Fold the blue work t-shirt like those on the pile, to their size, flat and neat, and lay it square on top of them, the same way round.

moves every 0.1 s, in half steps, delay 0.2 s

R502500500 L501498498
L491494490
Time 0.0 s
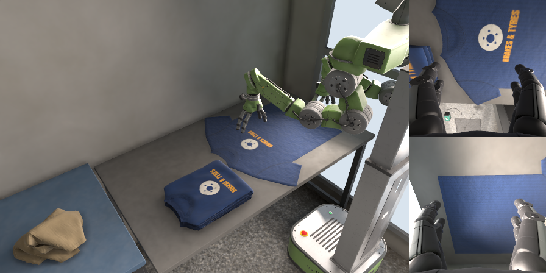C537 R641726598500600500418500443126t518426647i518574647m482574647r482426647e707691569 L546726571500600500582500557126t518574647i518426647m482426647r482574647e604687527

R501498498 L476488477
R501498498 L459482466
L449480459
L441476452
L436474447
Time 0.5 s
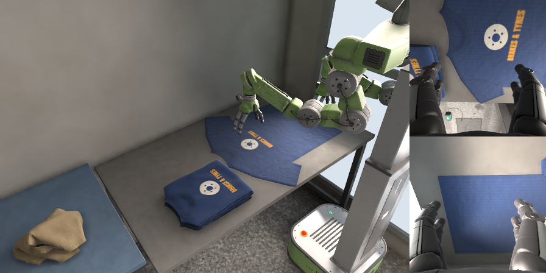C537 R641726598500600500418500443126t518426647i518574647m482574647r482426647e707691569 L538723565500600500582500557126t518574647i518426647m482426647r482574647e600685527

L431472444e454484498
L429470441e448486498
L424468438
L421468436
L421468436
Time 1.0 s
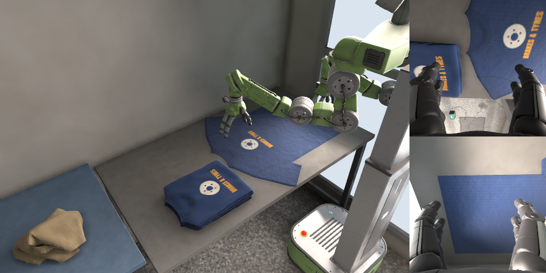C537 R641726598500600500418500443126t518426647i518574647m482574647r482426647e707691569 L520717550501600500582499557126t518574647i518426647m482426647r482574647e588680526

L421468436e437462486
L423468436
L424468438
L429470441
L429470445
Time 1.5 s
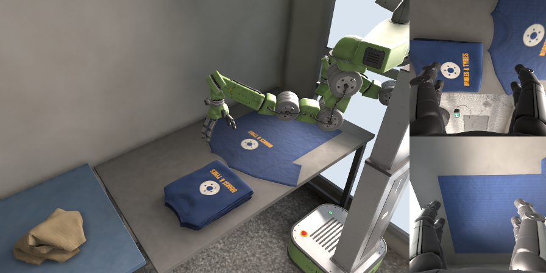C537 R641726598500600500418500443126t518426647i518574647m482574647r482426647e707691569 L499709534501600500582499557126t518574647i518426647m482426647r482574647e571671522

L437472449
L441474452
L449476457
L457480465
L472486476
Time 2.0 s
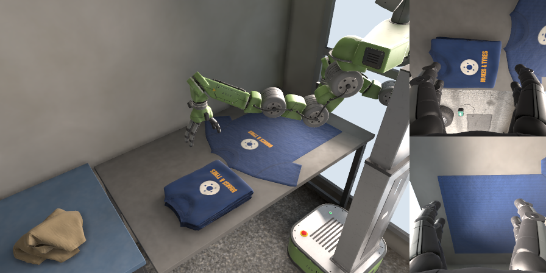C537 R641726598500600500418500443126t518426647i518574647m482574647r482426647e707691569 L483702520501600500582499557126t518574647i518426647m482426647r482574647e556662517

hold
L500496498
hold
Lt500499500i500501500m500501500r500499500
R505502503500496500500t500506500i500494500m500494500r500506500 L511504504500504500500t500494500i500506500m500506500r500494500
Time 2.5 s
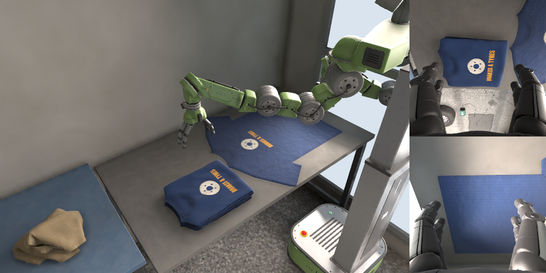C537 R641726598500600500418500443126t518426647i518574647m482574647r482426647e707691569 L478701517500600500582500557126t518574647i518426647m482426647r482574647e553659515

R508504506500490500500t500512500i500489500m500489500r500511500 L521510510500510500500t500488500i500512500m500512500r500488500
R513508511500484500500t500511500i500489500m500489500r500511500 L532516513500516500500t500489500i500511500m500511500r500489500
R516510515500480502500t500509499i500490499m500490499r500510499 L539520516500518500500t500491500i500511500m500511500r500489500e534520506
R518512516500480502500t500506500i500489500m500489500r500511500e503514497 L543522517500520500500t500494500i500511500m500511500r500489500e539520507
R517512519500478500500t500505500i500489500m500489500r500511500e501514498 L543524519500524500500t500495500i500511500m500511500r500489500e539522507
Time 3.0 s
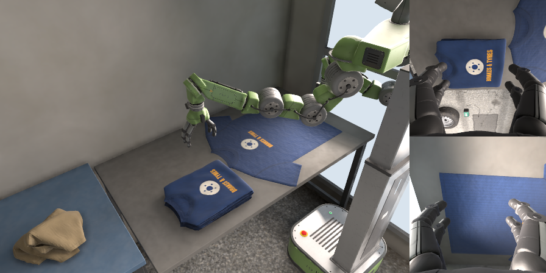C537 R643728600500600500424500435105t518440647i518560647m482560647r482440647e708692568 L483704519500600500587500549104t518560647i518440647m482440647r482560647e558663516

R517516519500476500500t500505500i500488500m500488500r500512500 L546528520500526500500t500495500i500511500m500511500r500489500e539526507
R517516519502472500500t500507500i500496500m500496500r500504500 L546528520500526500500t500493500i500504500m500504500r500496500e541524507
R517518521502472500500t500508500i500496500m500496500r500504500 L548532520500528498500t500492500i500504500m500504500r500496500e543524506
R520518522500472500500t500508500i500497500m500497500r500503500 L550534519500528498500t500492500i500504500m500504500r500496500e543526506
R520520522500470500500t500500501i500492500m500492500r500508500 L552536519500530500500t500499500i500508500m500508500r500492500
